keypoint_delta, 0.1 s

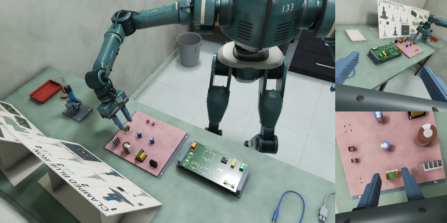R -223 722 600, 29 94 -18, -53 0 -85, 37. L 457 523 464, -95 24 -18, -20 -10 97, 110. Base. Camera 1562, -6 74 67, 100 8 0

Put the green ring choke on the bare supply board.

R500507499500500502500500501 B500500500
